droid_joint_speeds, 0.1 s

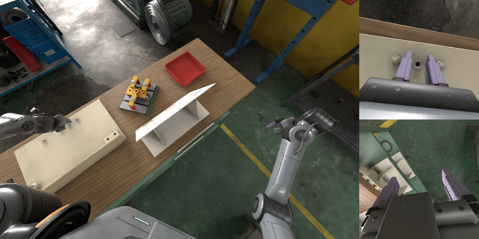R joints 25 12 -1 87 28 -115 17, 542 -360 126, 0 0 -100, -74 -67 0, 94. L joints 73 105 -123 95 -21 -19 -44, 219 735 35, 23 39 -89, 86 -50 0, 30. Torso joints 569. Base. Camera 212 20 776, 34 13 -93, 37 -93 0

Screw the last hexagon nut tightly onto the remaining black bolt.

[0.00, 0.00, 0.00, 0.00, 0.00, 0.00, 0.00, 0.00, 0.07, 0.08, 0.22, 0.00, -0.44, 0.14, 0.28, 0.68, 0.000, 0.000, 0.000, 0.00]
